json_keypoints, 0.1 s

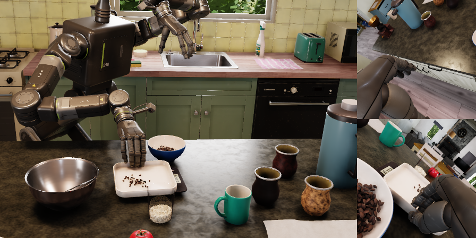R 576 -417 33, 33 -23 -91, 75 -52 41, 0, tips 15 41 123, 20 55 126, 3 52 125, -12 52 120, -28 49 109. L 436 -34 291, 0 0 -100, -100 0 0, 96, tips 15 12 123, 21 -106 124, 4 -106 125, -13 -107 122, -28 -104 102. Camera 1306 -1359 650, -50 79 -37, 84 55 4
{"right": {"points": [536.1, -389.6, 143.0, 568.4, -412.2, 29.2, 583.5, -422.6, 37.3], "thumb": [15.4, 41.1, 123.4], "index": [20.4, 55.1, 125.6], "middle": [3.1, 52.2, 125.3], "ring": [-12.1, 52.3, 120.3], "little": [-27.7, 48.9, 109.1]}, "left": {"points": [435.8, -34.1, 410.9, 377.5, -33.9, 291.0, 493.5, -33.9, 290.8], "thumb": [15.0, 12.0, 123.1], "index": [21.1, -105.6, 124.2], "middle": [4.0, -106.2, 125.3], "ring": [-12.6, -106.9, 121.5], "little": [-28.1, -104.4, 102.2]}}

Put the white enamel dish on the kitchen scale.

{"right": {"points": [535.8, -389.7, 143.5, 568.4, -412.2, 29.8, 583.6, -422.7, 38.1], "thumb": [15.1, 40.8, 123.2], "index": [20.2, 55.6, 125.3], "middle": [2.1, 54.2, 125.3], "ring": [-12.1, 54.3, 120.3], "little": [-27.7, 50.9, 109.1]}}
